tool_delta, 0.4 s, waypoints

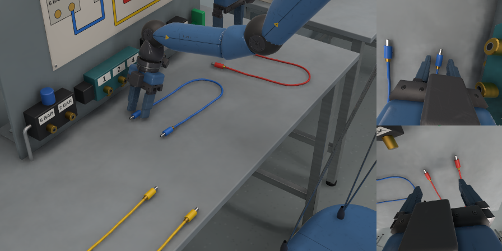R 113 834 1562, 0 100 0, 65 0 76, 94. L -154 937 1277, -25 93 -28, -75 0 66, 42. Base. Camera 955, -1 61 79, 100 1 0

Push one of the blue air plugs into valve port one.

R500500500 L499500502501501499460 B501500500
